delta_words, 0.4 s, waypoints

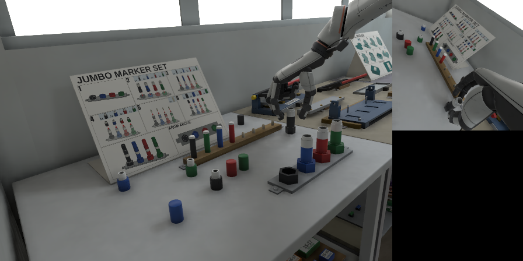R 282 249 825, 0 100 0, -94 0 34, 42, tips 21 35 177, 34 98 178, 9 98 178, -14 57 94, -30 56 85. Base. Camera 1167, -3 32 95, 100 10 0

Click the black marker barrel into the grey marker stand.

R down 2 tipaway 0 close 11t500506500i500494500m500495500l500500500 B500500500
